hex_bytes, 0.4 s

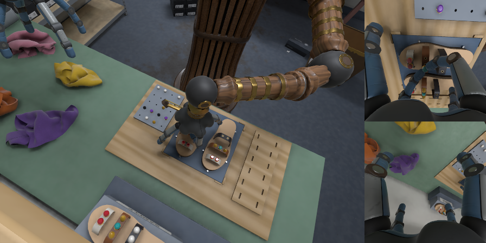R -380 392 442, -3 96 -28, 80 -14 -58, 195, tips 0 -110 179, 109 0 179, 0 109 179, -109 0 179. L 72 650 253, 1 100 0, -34 0 94, 12, tips 0 16 162, 128 0 170, 0 -16 162, -129 0 170. Camera 743, 5 91 42, 100 -6 0

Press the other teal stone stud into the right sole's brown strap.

8008008008008008000008008008008008008008008008008008008007FD80186F800800800F4B800800800800800800800800800800800800
